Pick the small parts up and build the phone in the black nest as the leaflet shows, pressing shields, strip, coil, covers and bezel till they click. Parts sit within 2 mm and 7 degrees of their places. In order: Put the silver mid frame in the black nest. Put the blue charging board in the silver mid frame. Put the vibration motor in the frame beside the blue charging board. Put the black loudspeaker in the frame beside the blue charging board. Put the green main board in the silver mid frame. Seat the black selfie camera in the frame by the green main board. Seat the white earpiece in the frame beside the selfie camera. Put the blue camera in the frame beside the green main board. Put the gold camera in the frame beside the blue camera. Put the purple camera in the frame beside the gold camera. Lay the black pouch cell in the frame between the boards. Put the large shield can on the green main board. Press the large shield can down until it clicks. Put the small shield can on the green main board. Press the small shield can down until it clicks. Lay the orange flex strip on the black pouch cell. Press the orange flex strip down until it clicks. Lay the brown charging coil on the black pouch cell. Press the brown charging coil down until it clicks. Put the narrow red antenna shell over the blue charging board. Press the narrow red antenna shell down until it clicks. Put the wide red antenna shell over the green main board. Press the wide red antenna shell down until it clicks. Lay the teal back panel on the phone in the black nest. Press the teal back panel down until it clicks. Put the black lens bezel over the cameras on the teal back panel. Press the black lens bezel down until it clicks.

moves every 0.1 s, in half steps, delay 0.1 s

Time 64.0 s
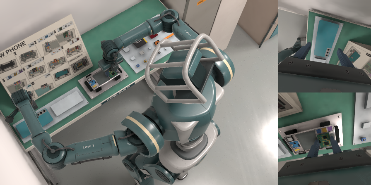C563 R480922488500600500579500561037e546860523 L395912420501600501438500579088e438852359

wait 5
R500500500502500500510
R500500500502500500505
hold
hold
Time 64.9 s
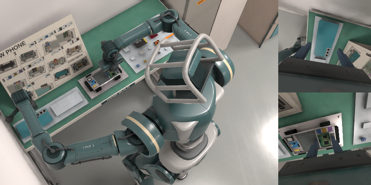C563 R480922488500600500579500561044e546860523 L395912420500600501438500579088e438852359

R500498500
R500494500
R500490500
R500488500
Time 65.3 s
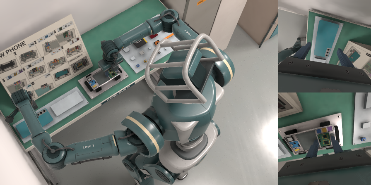C563 R480921488500600500579500561042e546860523 L395912420501600501438500579088e438852359

R500490500
hold
hold
hold
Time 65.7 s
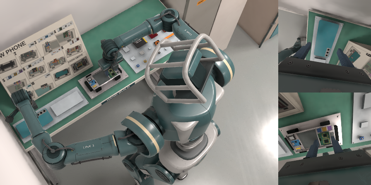C563 R480919488500600500579500561042e546859523 L395912420500600501438500579088e438852359

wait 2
R506490504500500500480
R517480511
R541482523
R564490536
